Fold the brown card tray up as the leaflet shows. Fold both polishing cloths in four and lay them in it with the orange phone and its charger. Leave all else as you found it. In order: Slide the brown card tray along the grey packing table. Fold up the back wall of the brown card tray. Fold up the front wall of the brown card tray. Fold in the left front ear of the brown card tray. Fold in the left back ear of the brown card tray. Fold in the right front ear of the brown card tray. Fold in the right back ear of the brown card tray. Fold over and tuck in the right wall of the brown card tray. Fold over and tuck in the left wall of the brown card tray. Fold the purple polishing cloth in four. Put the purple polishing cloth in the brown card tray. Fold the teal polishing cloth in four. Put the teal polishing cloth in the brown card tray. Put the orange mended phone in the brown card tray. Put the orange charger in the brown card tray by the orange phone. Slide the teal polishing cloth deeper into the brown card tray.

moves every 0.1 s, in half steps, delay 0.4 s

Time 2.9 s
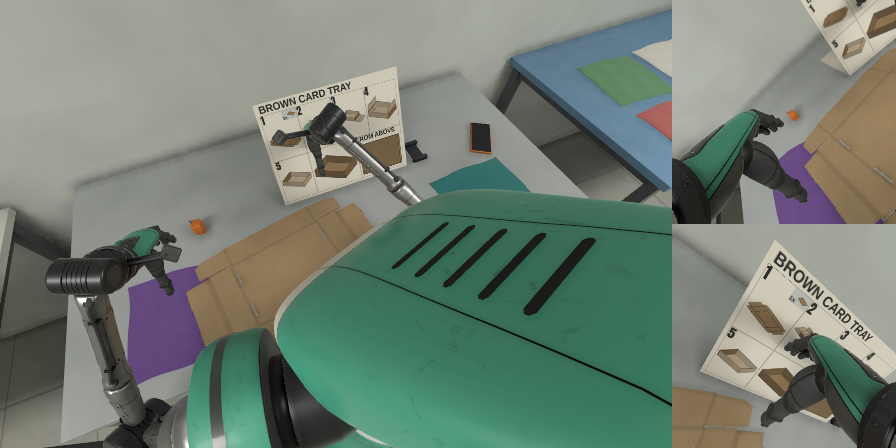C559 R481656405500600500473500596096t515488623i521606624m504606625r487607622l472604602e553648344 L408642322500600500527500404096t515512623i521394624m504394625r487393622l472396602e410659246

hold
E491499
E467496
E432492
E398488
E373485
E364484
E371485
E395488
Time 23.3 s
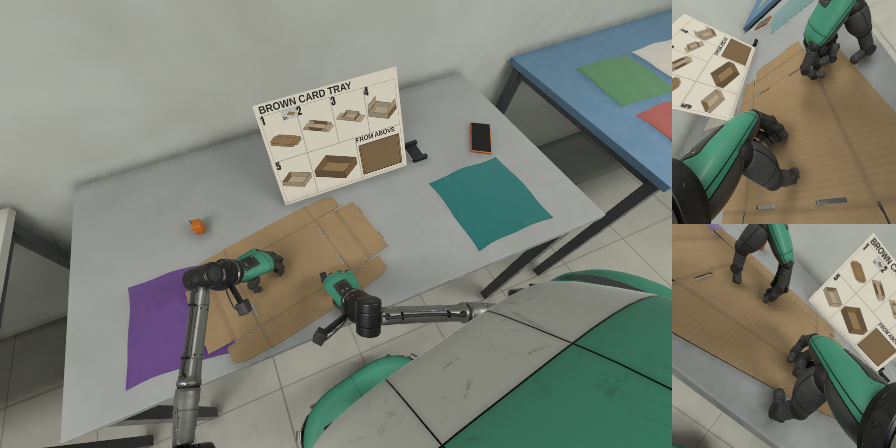C559 R491697320495600509449490586029t516517607i516576608m506544574r490540566l479539560e592654297 L447693331500600500430500428050t515485624i521420625m505420625r488419622l472417609e435645233

R497492501
R499492502t500499500 Lt501503501
R499492502
R499494502
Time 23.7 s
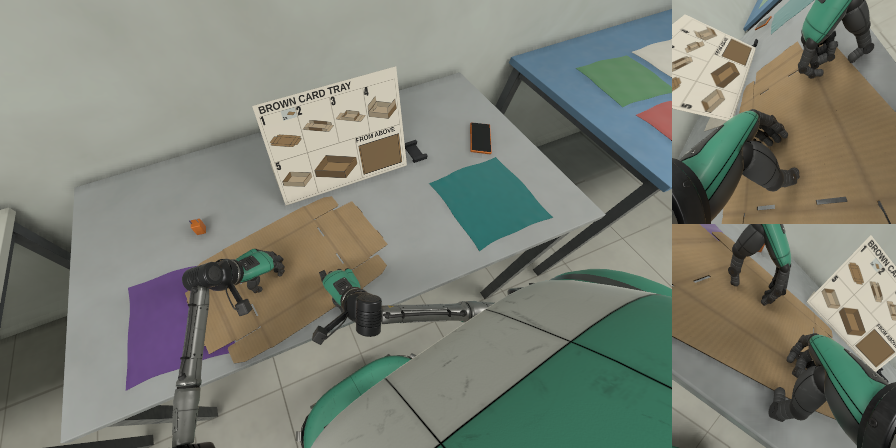C559 R491696321495599509449490586027t516518606i516576608m506544574r490540566l479539560e592654298 L447693331500600501430500428051t515485624i521420625m504420625r488419622l472417609e435645233

R497494501 Lt502504500
R499496502
Lm500498500
hold
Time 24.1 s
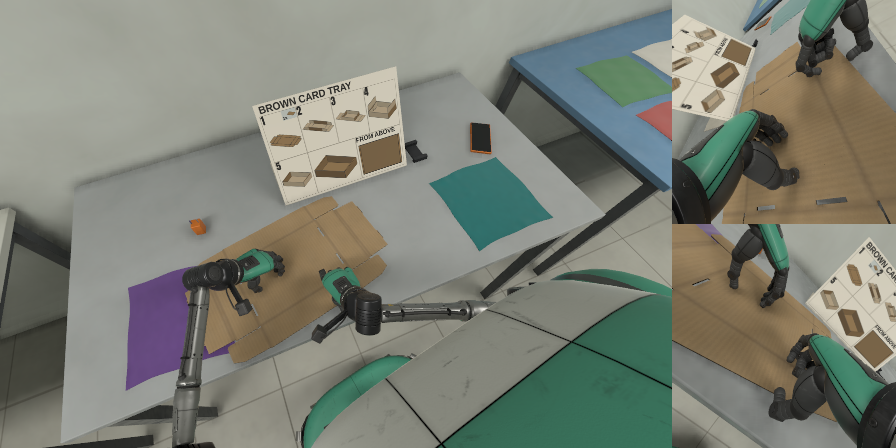C559 R491694321495599509449490586028t517518606i516576608m506544574r490540566l479539560e592654298 L447693331500600500430500428051t514485625i521419625m504420626r488419622l472417609e435645233

hold
R503494490e507496504 Lt503504500
R511488478 L499508497t503505500
R515486474
R515490474 L499506497
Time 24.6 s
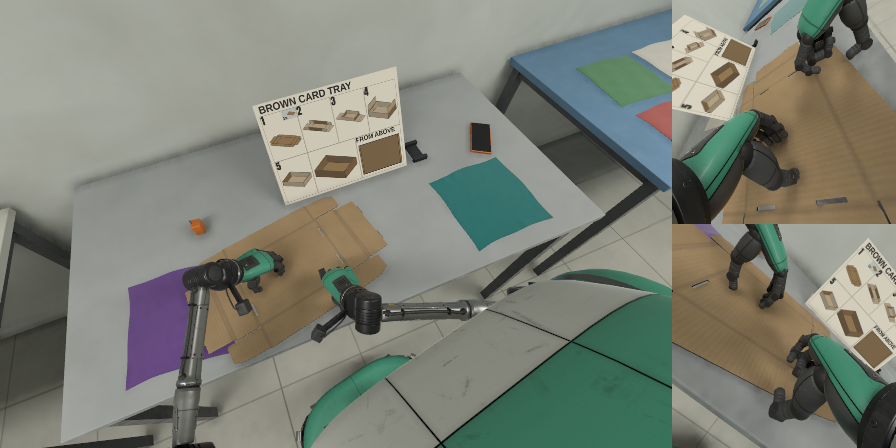C559 R491694321495599509449490586028t517518606i516576608m506544574r490540566l479539560e592654298 L447693331500600501430500428051t514486624i521419625m504420625r488419622l472417609e435645233

R509494485 Lt501503500
R504496493 Li500501500
hold
Lt500501500
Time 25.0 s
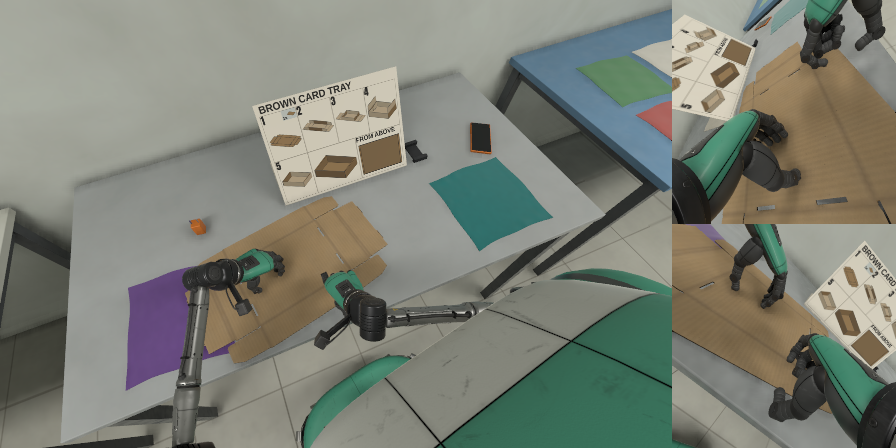C559 R493691316495599509449490586028t517518606i516576608m506544574r490540566l479539560e594654297 L447693331500600501430500428053t516488624i521419625m504419625r488419622l472417609e435645233

B499500499
B490498489
Lt499500500 B476495472
B461493454
R508496493501500503500 Lt500494500i500501500m500501500 B455493446
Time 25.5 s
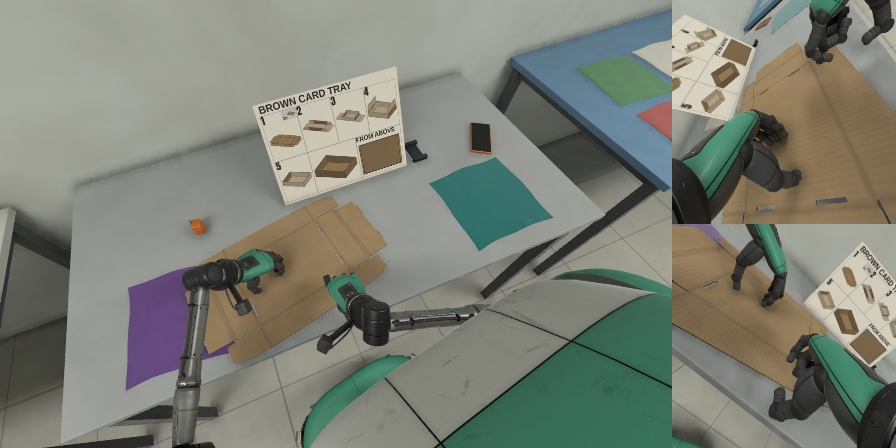C559 R494691315495599509449490586028t517518606i516576608m506544574r490540566l479539560e595654297 L447693331500600501430501428054t516489624i521420625m504419625r488419622l472417609e436645233

Lt501488500i500504500m500502500 B457493449
Lt501484499i500506500m500504500 B468494462
Lt500500501i500498500m500499500 B484497480
Lt499505500i500495500
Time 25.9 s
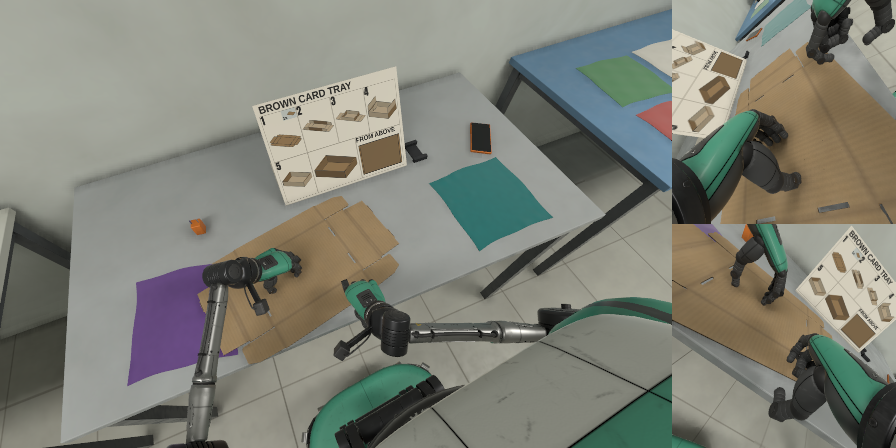C559 R512691308496599509459490591028t517518606i516576608m506544574r490540566l479539560e609654279 L466693329500600500423500436055t515490624i521421625m504420625r488419622l472417609e444645233

Lt499508500
Lt498507500
Lt496506500
Lt496506500
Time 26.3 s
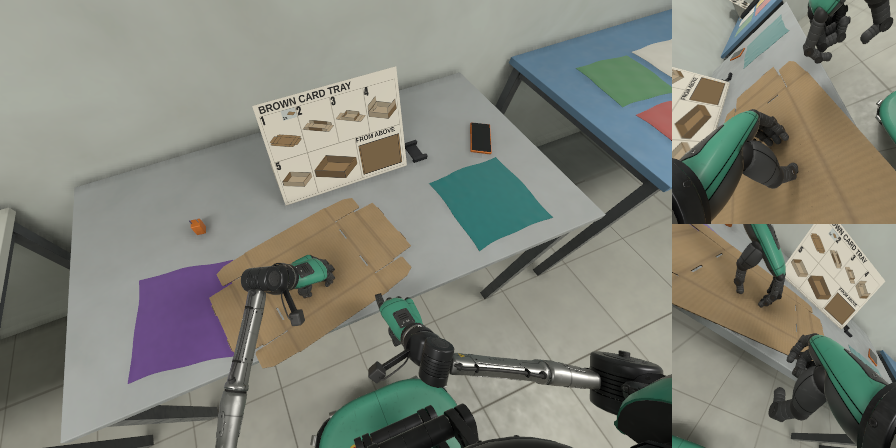C559 R522691303496599510466490593028t517518606i516576608m506544574r490540566l479539560e618654267 L479693327500600500419501442047t518482624i521421625m504420625r488419622l472417609e450645233

hold
hold
L497504501t499503501
L500506500i501500501m500500501
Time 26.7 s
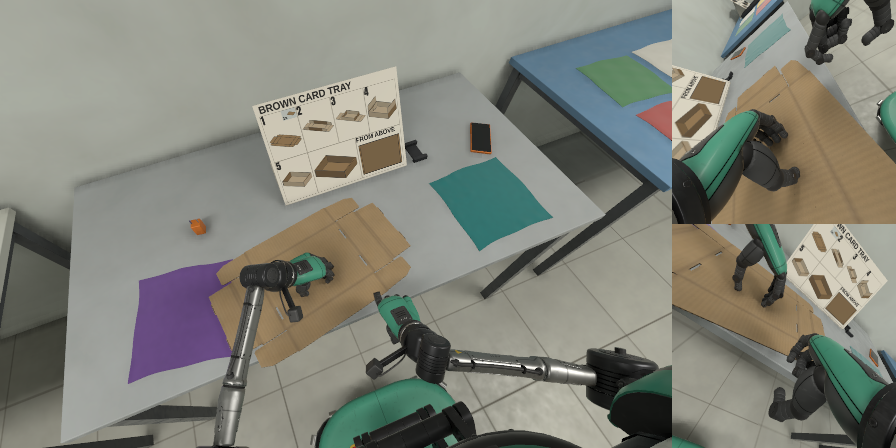C559 R522691303496599510465490593028t517518606i516576608m506544574r490540566l479539560e618654267 L479693327500600500419500442053t514487624i521420625m504420625r488419622l472417609e450645233

R506498500 L504508500500502500500
R512496502 L510508497500504500500
R518496504 L515508495500508500500t499501500m500499500
R521494506 L519508494500510500500t500499500i500499500
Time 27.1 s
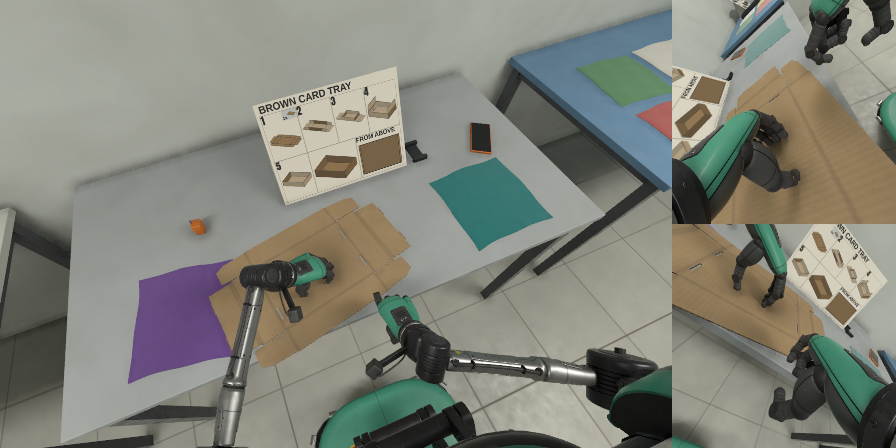C559 R522691303496599510465490593028t517518606i516576608m506544574r490540566l479539560e618654267 L479693327500600500419500442054t515488625i521419625m504420625r488419622l472417609e450645233

R526494505 L524508494498510499500t501497500i500498499
R528492504 L526508493498510499500t501496500
R528494506 L529508491500510500500t502495500
R528492506 L529508491500512500500t503494500
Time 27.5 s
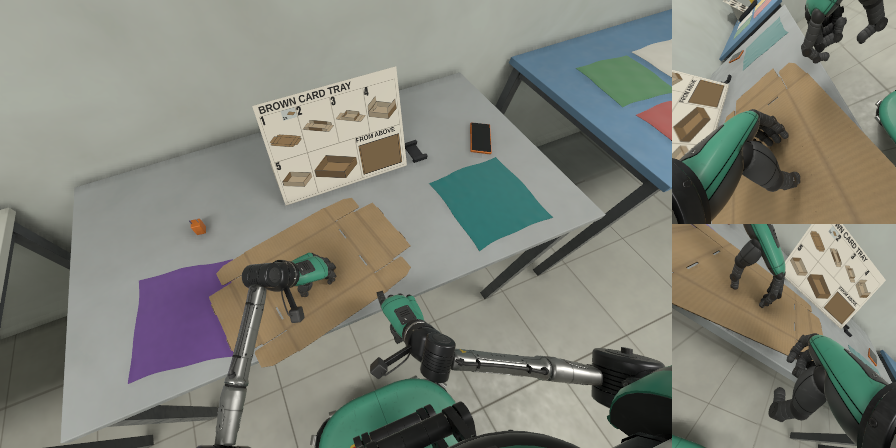C559 R525690304496599510465490593028t517518606i516576608m506544574r490540566l479539560e621652267 L481693327500600501416501445056t513491625i521421626m504420625r488419622l472417609e450645233

R528494506 L526508493498510499500t503493499
R528494506 L526506493499510497500i500501500
R526494505 L526506493501510498500t503493500
R524492505 L524506494500510500500t503496500m501498501
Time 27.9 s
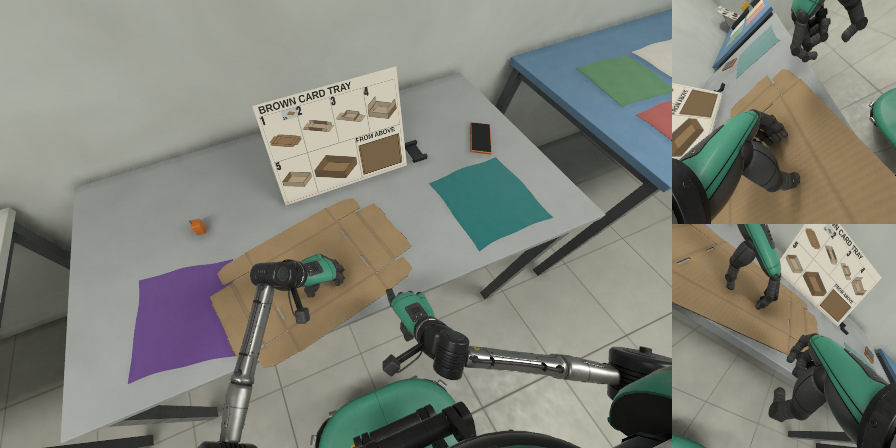C559 R531689304496599510465490593028t517518606i516576608m506544574r490540566l479539560e627650267 L486693326500600501413500451056t513491625i521419625m504420625r488419622l472417609e452645234

R520494503 L521506495498508499500t503496500
R518496504 L517506495498506499500
Lm500497500
L505506498m500496501
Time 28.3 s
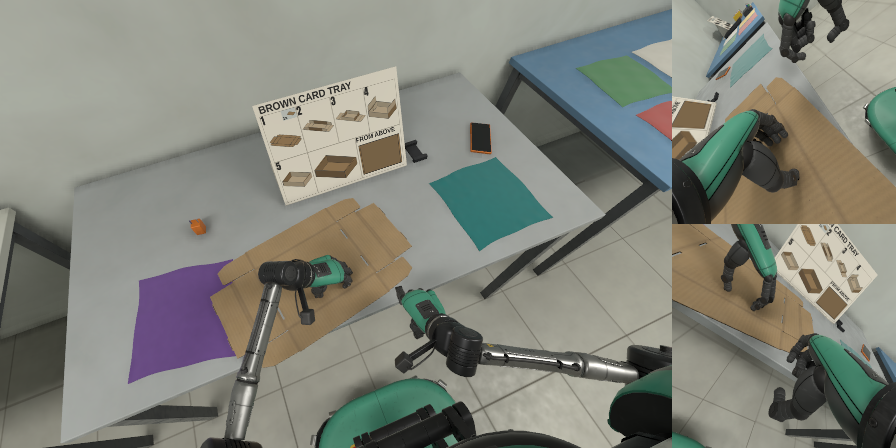C559 R536687305496599510465490593028t517518606i516576608m506544574r490540566l479539560e632646266 L490693325500600501410500457051t514487624i521420625m504421625r488419622l472417609e453646235

R500500500
Lt500499501i500499501
Lt500500501
Rt513507503i500507502m500500505r500500501
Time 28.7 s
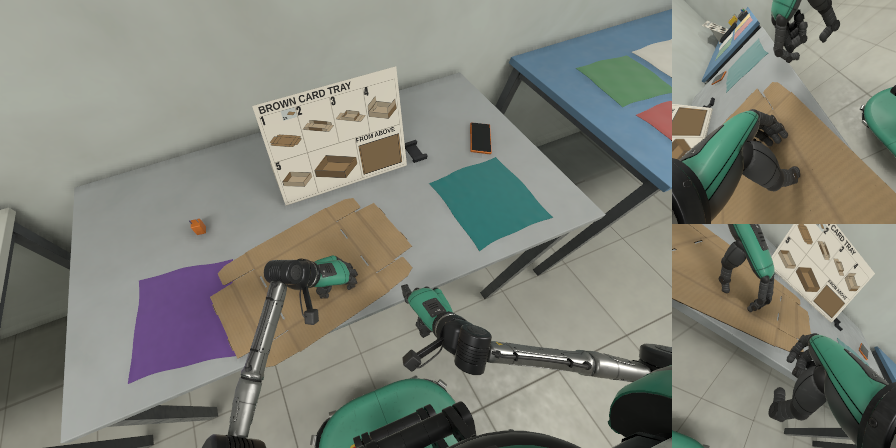C559 R538687306496599510465490593028t517518606i516576608m506544574r490540566l479539560e634645266 L492693324500600500409500459049t516485624i521420625m504420625r488419622l472417609e454646236

Rt538525502i501527509m499508530r500498514l500499506 Lt500501500
Rt550545491i505551500m497551550r497524546l496507529
Rt539560475i509552490m498596531r493575548l487540544 Li500498500
Rt509562467i508537483m499595500r493605514l479575524 Lt499502500
Rt493544472i506517488l484575497
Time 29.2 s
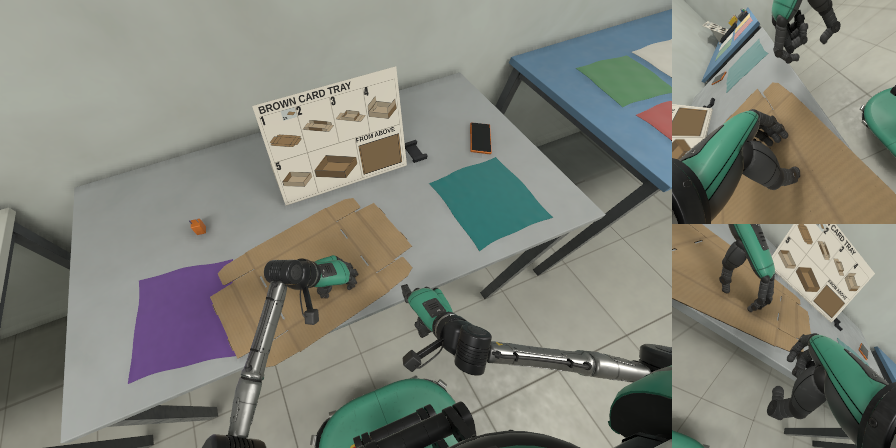C559 R538687306496599510465490593025t532524610i516586612m506543584r490539570l479539561e634645266 L492693324500600500409500460050t516485625i521421626m504419625r488419622l472417609e454646236

Rt485523485i503505496r500527486l494537489 Li500498500
Rt491507497i501492506m501505495r501502497l500511492 L501508498500502500500t499502500i500498500
Rt498500502i499470513m501485509r501489507l500500499 Lt499503500m499498500
Rt503496505i497451509m501457512r502470510l504486506
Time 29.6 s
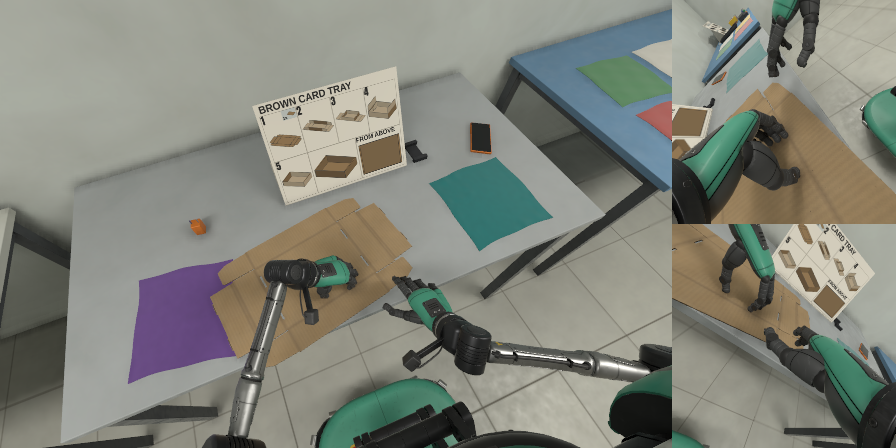C559 R538687306496599510465490593032t568595578i525640600m504644611r482637607l459607599e634645266 L492693324500600500409500460050t516485624i521420626m504419625r488419622l472417609e454646236

Rt501496505i498455500m500443505r503451505l507465506
Rt501497503i499472495m500455495r503453496l508460501 Lt499503500
Rt501497502r501473493l505471494
Rt503497501i500494497m500492496
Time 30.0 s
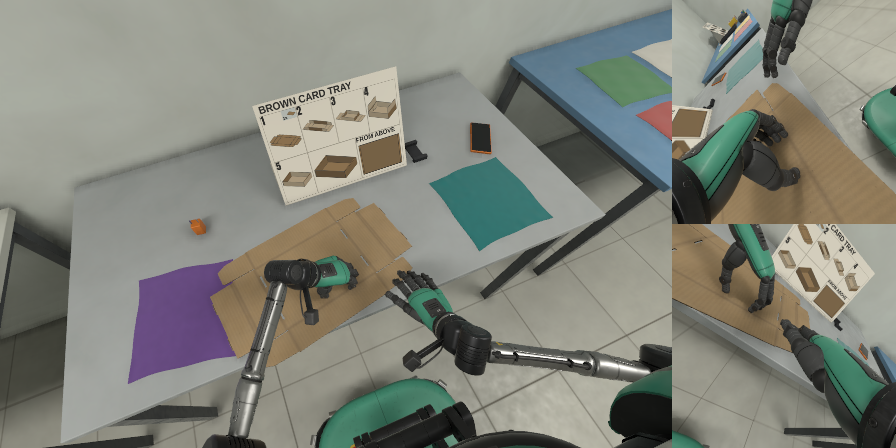C559 R538687306496599510465490593005t561601576i524611612m505630617r484626611l460613594e634645266 L493693324500600501408500460052t515486624i521419626m504419625r488419622l472417609e454646236

Rr500497497l501495497 Lm501500500
Rl500497498 L498506499500498500500t498503500
Rl500498498 L494504504500492500500i501499499
L490498509500486500500m500501500
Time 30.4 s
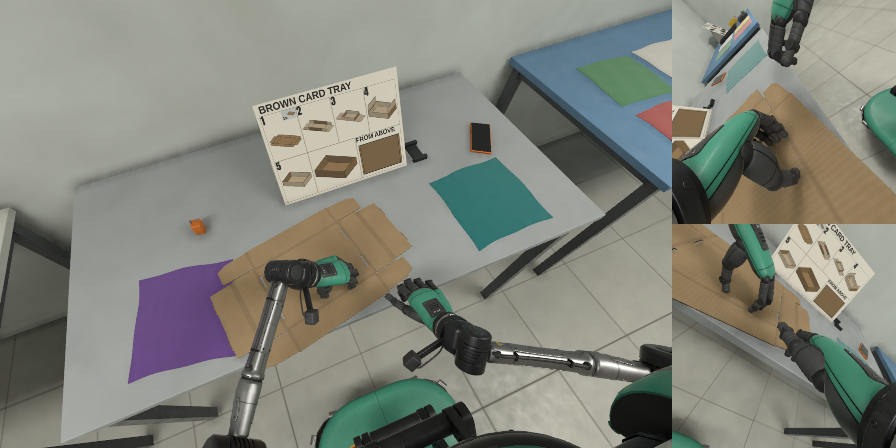C559 R538687306496599510465490593000t563596580i523581606m505585612r486580608l468571593e634645266 L493693324500600501408501460052t515486624i521419626m503418625r488419622l472417609e454646236

L484494515498478499500t499503500i500500499
L482488519500474500500t500501500i500501500
L480484520500472500500t501499500
L480482518500470500500t501498500i500501501
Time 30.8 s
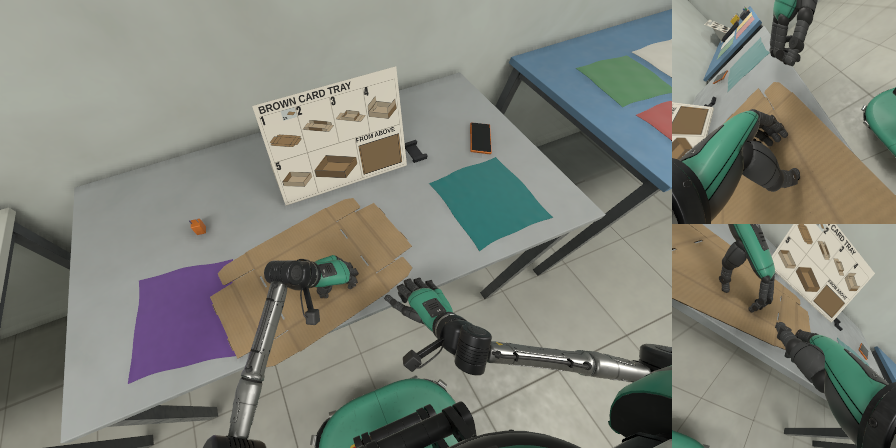C559 R538687306496599510465490593000t564595580i523580605m505584611r487579605l468569591e634645266 L492693325500600500410500456054t514488624i521419625m504418625r488419622l472417609e454646235

L479482522500466500500
L478482524500464500500
L476482525500464500500
L476482523500464500500
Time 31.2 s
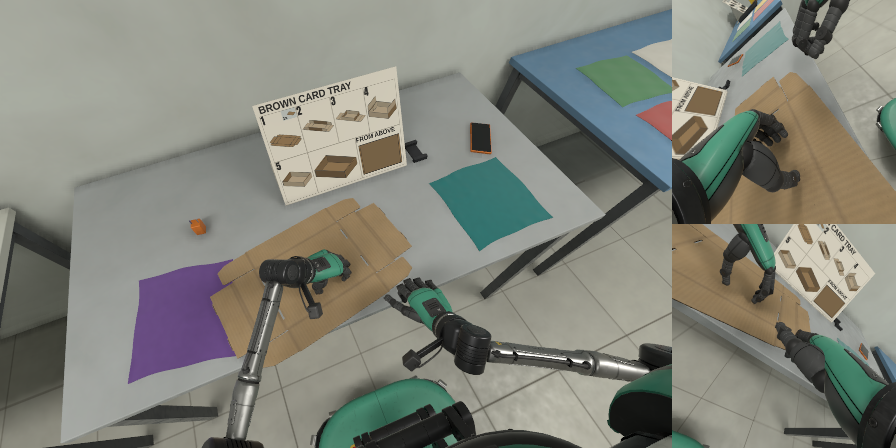C559 R538687306496599510465490593000t564595580i523580605m505584611r487579605l468569591e634645266 L488690329501600500421500439054t515488624i521419625m504419625r488419622l472417609e453646235

L476480523501464503500
L478480524501464503500
L478482524500466500500
L479482522500468500500
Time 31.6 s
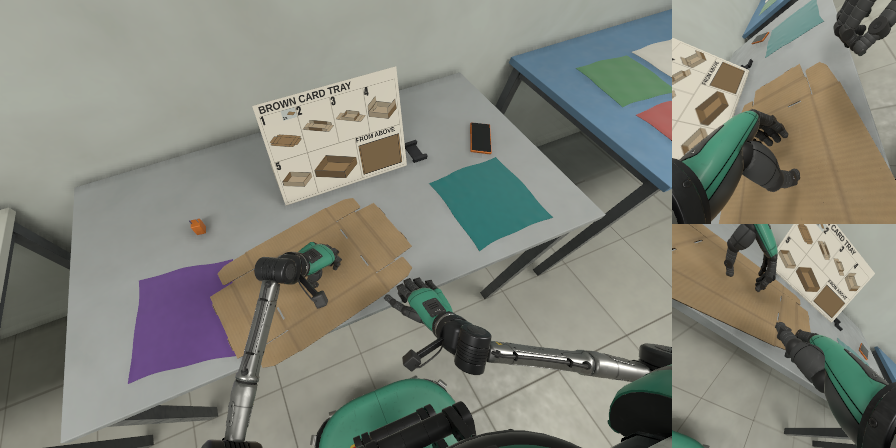C559 R538687306496599510465490593000t564595580i523580605m505584611r487579605l468569591e634645266 L483687334501600500439500421053t515487624i521420625m504419625r488419622l472417609e453646234

L480484520500470500500
L482484519500474500500
L486486516500476500500
L487488512501480503500
